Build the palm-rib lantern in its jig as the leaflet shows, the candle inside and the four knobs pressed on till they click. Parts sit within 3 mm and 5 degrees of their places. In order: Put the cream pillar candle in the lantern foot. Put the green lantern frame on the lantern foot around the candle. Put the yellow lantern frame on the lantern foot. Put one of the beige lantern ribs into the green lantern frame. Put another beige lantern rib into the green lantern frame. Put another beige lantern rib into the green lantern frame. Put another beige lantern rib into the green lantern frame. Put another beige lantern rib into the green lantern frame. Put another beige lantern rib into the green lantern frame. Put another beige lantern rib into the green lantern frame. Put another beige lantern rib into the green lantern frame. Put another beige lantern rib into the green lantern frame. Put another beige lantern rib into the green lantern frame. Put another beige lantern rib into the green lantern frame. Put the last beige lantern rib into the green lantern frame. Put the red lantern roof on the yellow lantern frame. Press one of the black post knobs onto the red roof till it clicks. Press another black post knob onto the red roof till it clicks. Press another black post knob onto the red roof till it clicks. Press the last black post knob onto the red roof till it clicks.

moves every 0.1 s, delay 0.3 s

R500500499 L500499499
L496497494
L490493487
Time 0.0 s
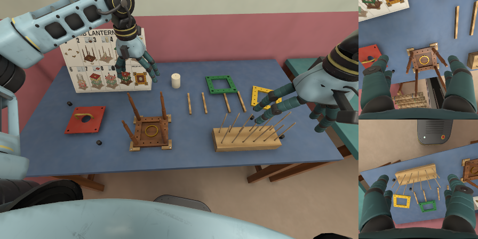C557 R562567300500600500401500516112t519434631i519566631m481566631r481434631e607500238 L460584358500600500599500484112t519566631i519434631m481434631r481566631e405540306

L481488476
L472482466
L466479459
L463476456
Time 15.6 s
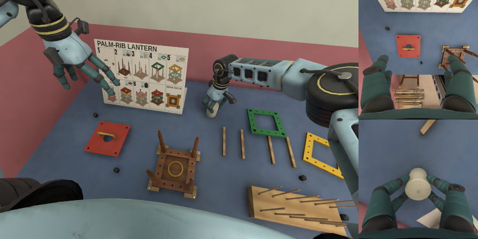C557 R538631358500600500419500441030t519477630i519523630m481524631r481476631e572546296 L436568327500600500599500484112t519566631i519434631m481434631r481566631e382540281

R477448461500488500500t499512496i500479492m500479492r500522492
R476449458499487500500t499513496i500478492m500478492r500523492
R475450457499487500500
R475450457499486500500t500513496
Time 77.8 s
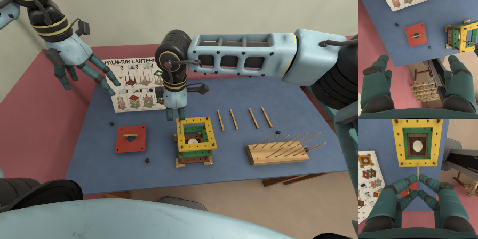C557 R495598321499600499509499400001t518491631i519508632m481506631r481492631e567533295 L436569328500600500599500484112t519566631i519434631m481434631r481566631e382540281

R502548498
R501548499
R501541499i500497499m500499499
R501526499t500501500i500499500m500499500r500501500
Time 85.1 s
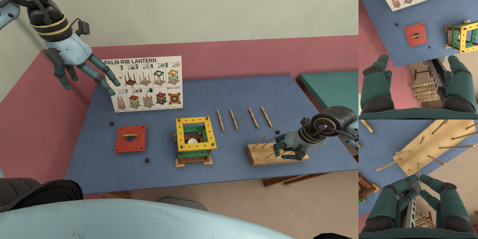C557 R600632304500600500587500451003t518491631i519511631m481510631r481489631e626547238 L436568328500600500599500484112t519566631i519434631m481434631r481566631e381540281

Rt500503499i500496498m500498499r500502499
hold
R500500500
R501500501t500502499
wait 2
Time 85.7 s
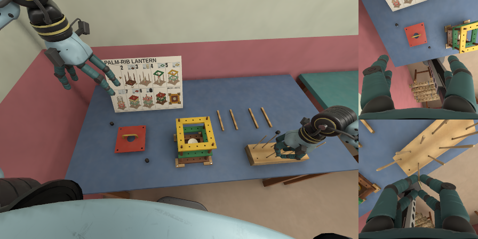C557 R600632304500600500587500451001t518493631i519510631m481507631r481492631e626547238 L436568328500600500599500484112t519566631i519434631m481434631r481566631e381540281

R500499500
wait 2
Rt500501500i500498500m500499500r500501500
Rt500501500i500499500m500500501r500500501
Rt500498500i500502500m500502500r500498500
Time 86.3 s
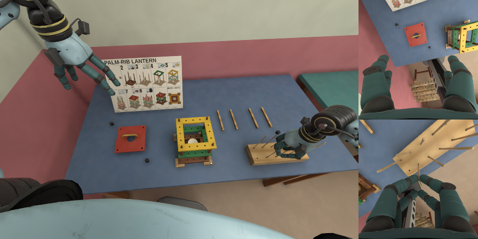C557 R600632304500600500587500451001t518493631i519510631m481507631r481492631e626547239 L436568328500600500599500484112t519566631i519434631m481434631r481566631e381540281

Rt500496500i500504500m500504500r500496500
Rt500493499i500506499m500506499r500495499
Rt500495500i500504500m500506500r500495500
Ri500501500
Ri500499500
R500496499
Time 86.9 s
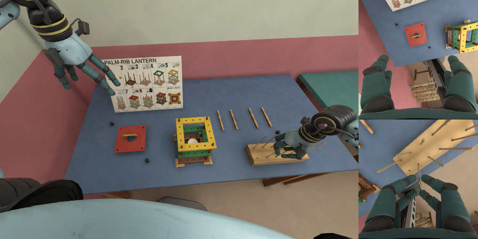C557 R600632304500600500587500451011t518488631i519515631m481511631r481489631e626547239 L436568328500600500599500484112t519566631i519434631m481434631r481566631e381540281

R500489499
R499480498
R498473497
R498475496
R499483497
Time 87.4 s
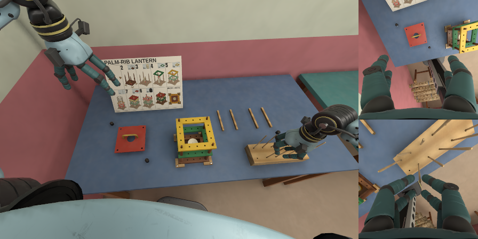C557 R600631305500600500587500451013t518486631i519515631m481514631r481486631e626547238 L436568328500600500599500484112t519566631i519434631m481434631r481566631e381540281

hold
hold
hold
hold
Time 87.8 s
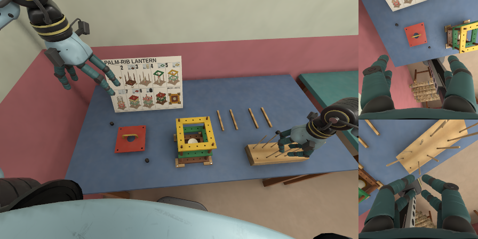C557 R600624304500600500587500451012t518486631i519515631m481514631r481486631e626547235 L436568328500600500599500484112t519566631i519434631m481434631r481566631e382540281

hold
R499499499
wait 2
R500509498
R501518497
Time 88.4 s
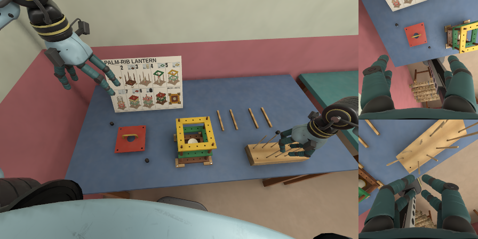C557 R600623304500600500587500451012t518486631i519515631m481514631r481486631e626547235 L436568328500600500599500484112t519566631i519434631m481434631r481566631e381540281

R501523497
R501522498
R500517498
R500511499
R500505499
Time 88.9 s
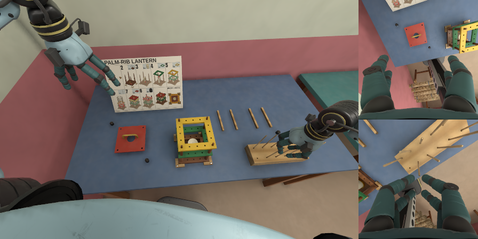C557 R600628303500600500587500451012t518486631i519515631m481514631r481486631e626547236 L436568328500600500599500484112t519566631i519434631m481434631r481566631e382540281

hold
hold
Rt500505500i500495500m500495500r500505500
hold
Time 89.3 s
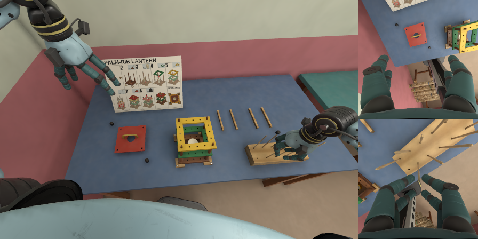C557 R600632303500600500587500451012t518486631i519515631m481514631r481486631e626548237 L436568328500600500599500484112t519566631i519434631m481434631r481566631e381540281

Rt500505500i500495500m500495500
Rt500505500i500495500m500495500r500505500
Rt500505500i500495500m500495500r500505500
R500500501t500501500i500499500m500495500
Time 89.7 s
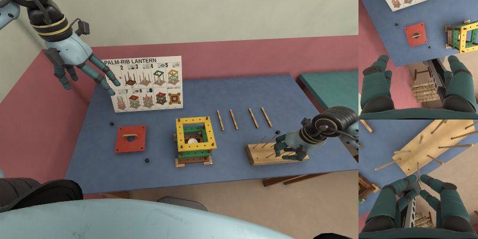C557 R600632303500600500587500451005t518490631i519511631m481510631r481490631e626548237 L436568328500600500599500484112t519566631i519434631m481434631r481566631e381540281

R500500502t500502499i500496498m500498499r500501499
R500500502
hold
hold
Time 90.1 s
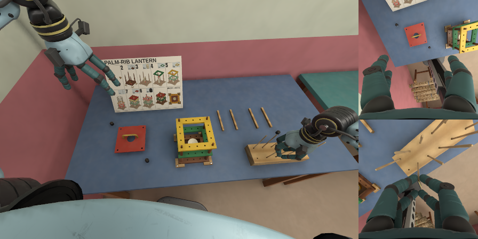C557 R600632304500600500587500451002t518492632i519510632m481507632r481493632e626548237 L436568328500600500599500484112t519566631i519434631m481434631r481566631e382540281

hold
Ri500498499
Rt500501500i500499500m500499500r500501500
Rt500499500i500501500m500501500r500499500
Rt500496500i500503500m500504500r500496500
Rt500494500i500505500m500506500r500494500
Rt500494499i500505499m500506500
Ri500503499
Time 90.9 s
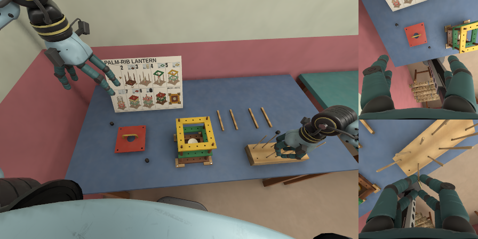C557 R600632304500600500587500451002t518492632i519510632m481507631r481492631e626548238 L436568328500600500599500484112t519566631i519434631m481434631r481566631e381540281

Rt500499499m500503500
R500498499i500499500
R500492499t500501500i500499500
R500485499
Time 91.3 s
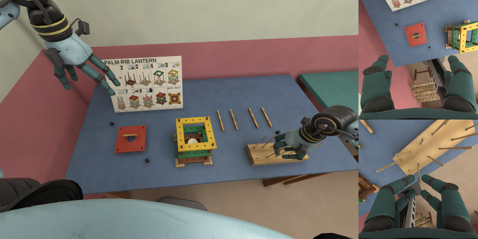C557 R600632304500600500587500451013t518485631i519515631m481513631r481487631e626548238 L436568328500600500599500484112t519566631i519434631m481434631r481566631e381540281

R499477498
R498473497
R498478497
hold
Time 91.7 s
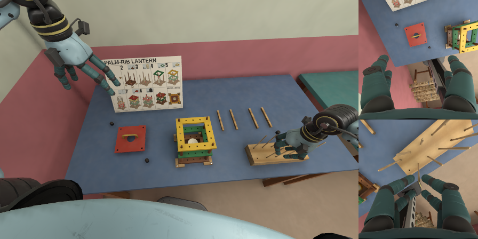C557 R600630304500600500587500451012t518486631i519514631m481514631r481486631e626548237 L436568328500600500599500484112t519566631i519434631m481434631r481566631e381540281

hold
hold
hold
hold
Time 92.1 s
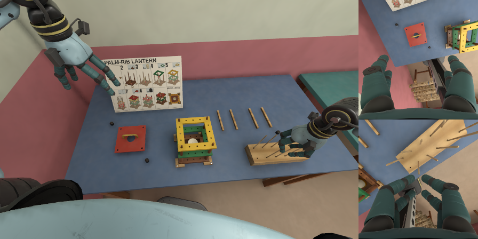C557 R600623304500600500587500451012t518486631i519514631m481514631r481486631e626547235 L436568328500600500599500484112t519566631i519434631m481434631r481566631e382540281

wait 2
R500508498
R500517498
R500523498
R500522498e500501509
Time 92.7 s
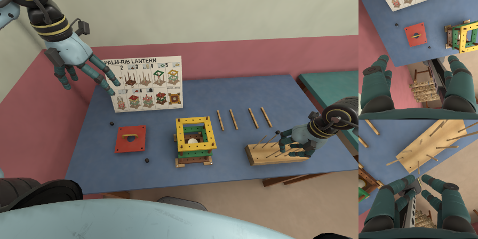C557 R600623304500600500587500451012t518486631i519514631m481514631r481486631e626547235 L436568328500600500599500484112t519566631i519434631m481434631r481566631e381540281

R500517498e500499507
R500511499
hold
R500502499
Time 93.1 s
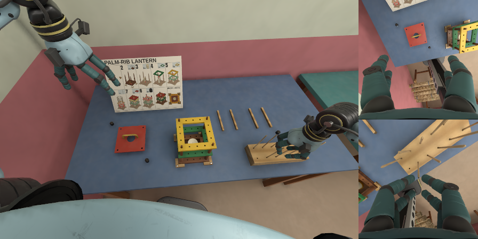C557 R600629303500600500587500451012t518486631i519514631m481514631r481486631e626548237 L436568328500600500599500484112t519566631i519434631m481434631r481566631e381540281

hold
hold
Rt500504500i500496500m500495500r500504500
hold
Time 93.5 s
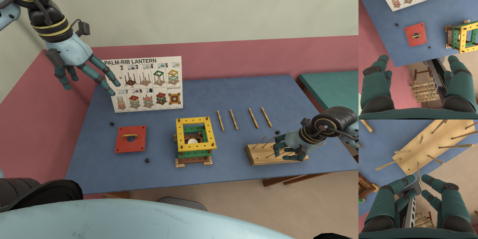C557 R600633303500600500587500451012t518486631i519514631m481514631r481486631e626548238 L436569328500600500599500484112t519566631i519434631m481434631r481566631e381540281

Rt500504500i500496500r500504500
Rt500504500i500495500m500495500r500504500
Rt500504500m500495500r500504500
Rt500504500i500495500m500495500r500504500
Rt500499500i500501500r500504500
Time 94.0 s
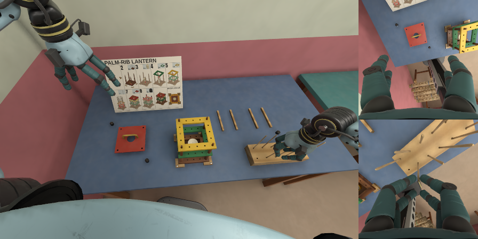C557 R600633303500600500587500451005t518490631i519511631m481510631r481489631e626548238 L436569328500600500599500484112t519566631i519434631m481434631r481566631e381540281

Rt500501499i500497498m500498499r500502499
hold
R500500501t500504499i500495498m500497498r500502498
R501499503i500496499
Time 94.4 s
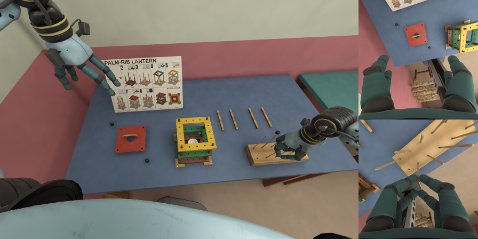C557 R600633303500600500587500451002t518491631i519510632m481507632r481493631e626548238 L436569328500600500599500484112t519566631i519434631m481434631r481566631e381540281

hold
Rt500502499
hold
hold
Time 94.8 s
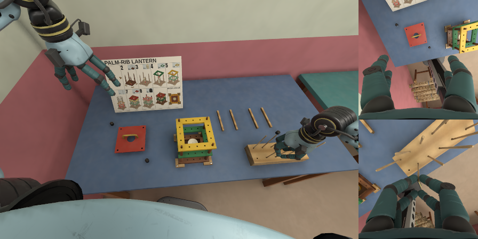C557 R600633304500600500587500451001t518492631i519509631m481506631r481492631e626548238 L436569328500600500599500484112t519566631i519434631m481434631r481566631e381540281

Rt500501500i500498500m500499500r500501500
Rt500501500i500501500m500501500r500500501
Rt500498500i500503500m500502500r500498500
Rt500496500i500505500m500504500r500496500
Rt500494500i500505500m500506500r500495500
Ri500503500m500506500
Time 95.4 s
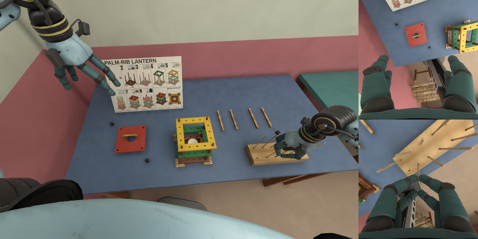C557 R600633304500600500587500451002t518491631i519510632m481507631r481492631e626548239 L436569328500600500599500484112t519566631i519434631m481434631r481566631e381540281

Rr500497500
Ri500500499
R500496499
R500489499m500501500
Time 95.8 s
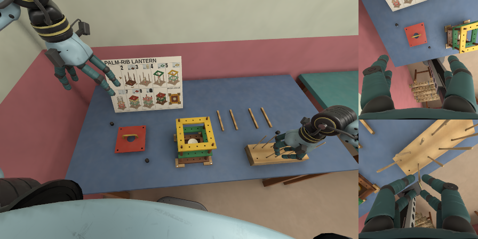C557 R600633304500600500587500451012t518486631i519515632m481512631r481487631e626548239 L436569328500600500599500484112t519566631i519434631m481434631r481566631e381540281

R499480498
R499473497
R498474497
hold
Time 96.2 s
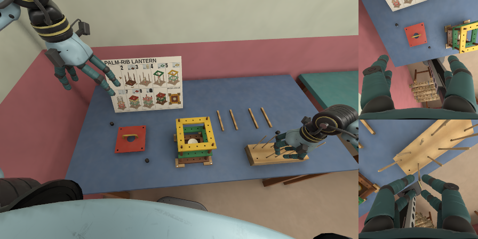C557 R600631304500600500587500451013t518485631i519514631m481514631r481486631e626548238 L436569328500600500599500484112t519566631i519434631m481434631r481566631e381540281

hold
R500498499
hold
hold
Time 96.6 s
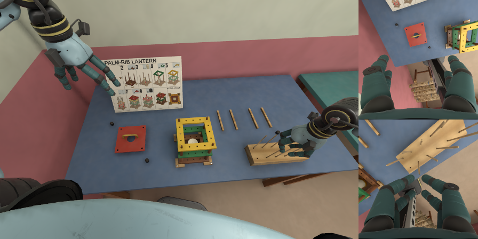C557 R600624304500600500587500451013t518485631i519514631m481514631r481486631e626547235 L436569328500600500599500484112t519566631i519434631m481434631r481566631e381540281

hold
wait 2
R500509498
R501518497
R501523497
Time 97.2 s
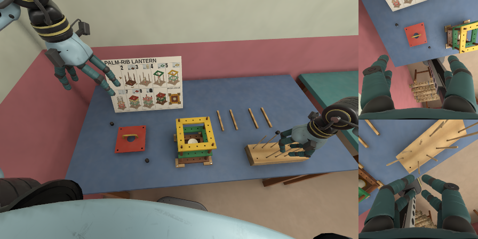C557 R600624304500600500587500451013t518485631i519514631m481514631r481486631e626547235 L436569328500600500599500484112t519566631i519434631m481434631r481566631e381540281

R501522498
R500517498
R499511499
R499505499501500499500
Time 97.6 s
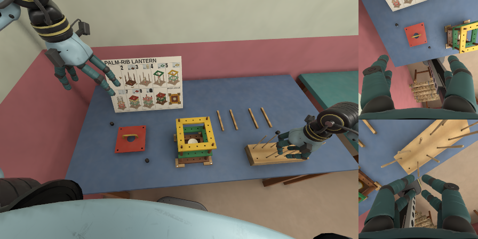C557 R600629303500600500587500451013t518485631i519514631m481514631r481486631e626547236 L436569328500600500599500484112t519566631i519434631m481434631r481566631e381540281

hold
hold
R500500499
hold
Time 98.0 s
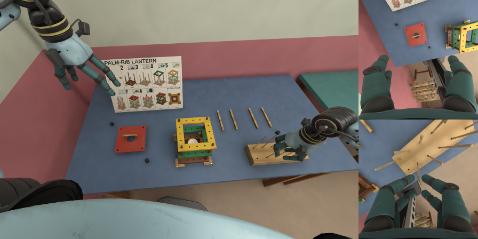C557 R600633303500600500587500451013t518485631i519514631m481514631r481486631e626548237 L436569328500600500599500484112t519566631i519434631m481434631r481566631e381540281

Rt500506500i500496500m500495500r500505500
hold
Rt500506500i500496500
Rt500506500i500496500m500495500r500505500
Rt500505500i500496500m500495500r500505500
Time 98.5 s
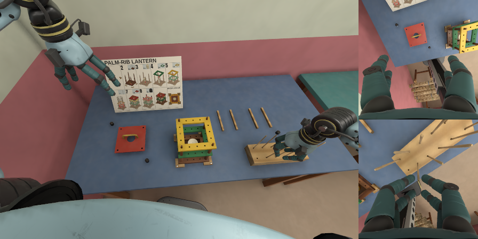C557 R600633303501600500587500451009t518488631i519513631m481513631r481488631e626548237 L436569328500600500599500484112t519566631i519434631m481434631r481566631e381540281

Rt500501499i500501500m500495500r500505500
Rt500503499i500497499m500498499r500502499
hold
Ri500495498m500498498r500502498
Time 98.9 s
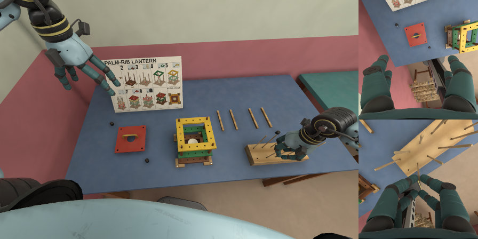C557 R600633303501600500587500451001t518493632i519511632m481507631r481493631e626548237 L436569328500600500599500484112t519566631i519434631m481434631r481566631e381540281

R500499501t500503499m500498499r500502499
R500499502
Ri500496499
hold
hold
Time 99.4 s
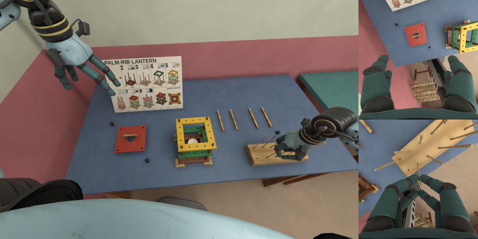C557 R600633303501600500587500451001t518493632i519511631m481507631r481493631e626548237 L436569328500600500599500484112t519566631i519434631m481434631r481566631e381540281

R500500499
hold
R500499499
R499494500
R499487501
R499478501
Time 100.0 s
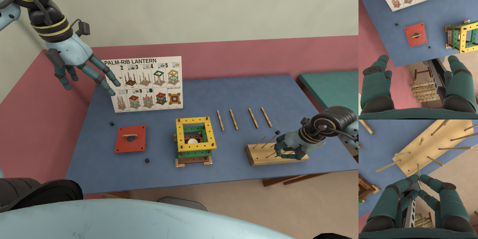C557 R600633304501600500587500451001t518493632i519511631m481507631r481493631e626548238 L436569328500600500599500484112t519566631i519434631m481434631r481566631e381540281

R498470500
R491460501
R482453503
R468453507e497486515
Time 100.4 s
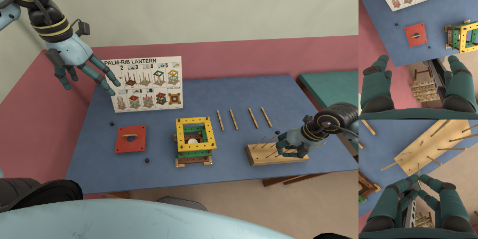C557 R600628305501600501587500451001t518493632i519511632m481507631r481493631e626548237 L436569328500600500599500484112t519566631i519434631m481434631r481566631e381540281

R456457510e495482527
R446462512
R441465513
R439466513
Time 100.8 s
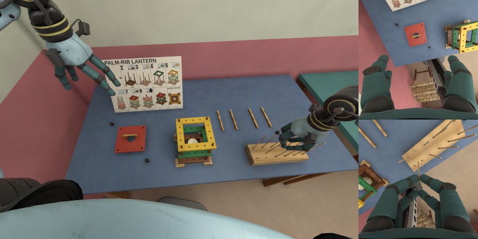C557 R593614306501600501587500451001t518493632i519511632m481507631r481493631e626545237 L436569328500600500599500484112t519566631i519434631m481434631r481566631e381540281

R438467513
R438467513e476475547
R438467513
R438467513
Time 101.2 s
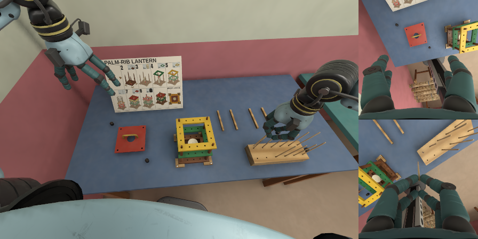C557 R575602310501600501587499451001t518493632i519511632m481507631r481493631e623539249 L436569328500600500599500484112t519566631i519434631m481434631r481566631e382540281

R437467513
R437470513
R436475514e456481540
R434482514e452484538
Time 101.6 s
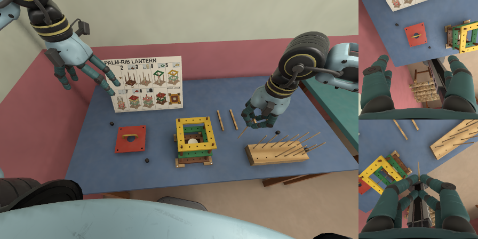C557 R555592315502600500587499451001t518493632i519511632m481507631r481493631e614531264 L436569328500600500599500484112t519566631i519434631m481434631r481566631e382540281

R433488514e447488537
R432494514e445493534
R431497515e442497531
R431499515e439500527
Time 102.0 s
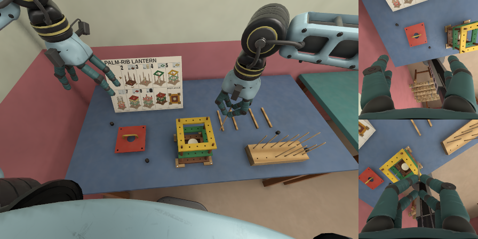C557 R534584319502600500587499451001t518493632i519511632m481507631r481493631e600524278 L436569328500600500599500484112t519566631i519434631m481434631r481566631e382540281

R433499515
R442499512501500502500
R454499509
R472500505
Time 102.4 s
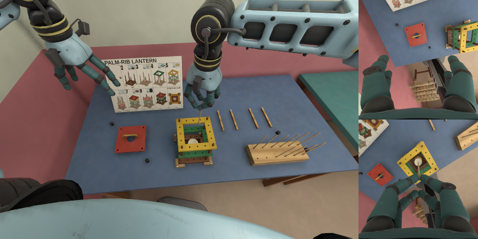C557 R512583324502600499587498451001t518493632i519511632m481507631r481493631e581522288 L436569328500600500599500484112t519566631i519434631m481434631r481566631e382540281

hold
hold
hold
hold
